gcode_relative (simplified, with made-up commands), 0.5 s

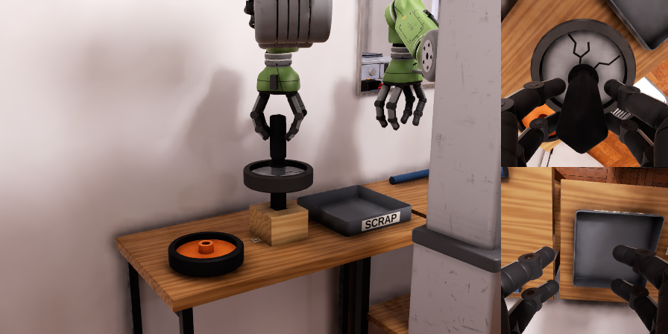R 456 -438 980, 0 0 -100, 0 100 0, 53, tips 18 -35 146, 18 34 146, -18 34 146, -18 -34 146. L 544 -135 980, 0 0 -100, -78 -63 0, 35, tips 18 25 147, 18 -25 146, -18 -25 146, -18 25 146. Base. Camera -495 673 1274, 79 -55 -27, -58 -82 -2

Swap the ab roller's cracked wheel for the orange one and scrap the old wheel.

T1 G91 G1 X0.0 Y0.0 Z0.0 A0.0 B0.0 C0.0 S53.2
T2 G91 G1 X2.2 Y0.5 Z0.0 A0.1 B0.1 C0.8 S22.0
T2 M100 (thumb) 0.0 -7.4 -0.3
T2 M100 (index) 0.0 6.4 -0.3
T2 M100 (middle) 0.0 6.4 -0.3
T2 M100 (ring) 0.0 -5.1 -0.3
